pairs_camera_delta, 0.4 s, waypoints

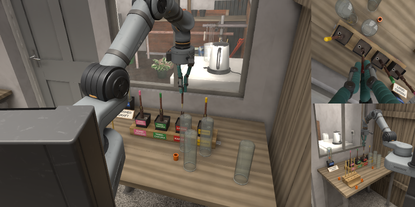R 124 -64 1024, 5 87 49, -53 44 -73, 9. Base. Camera 723, -5 -87 -48

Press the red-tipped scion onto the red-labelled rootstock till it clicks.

position x=+2 y=+14 z=+9 rotation rx=-0.3 ry=-0.2 rz=-0.6 grip=-9 | base forward=+0 left=+0 turn_left=+0.0
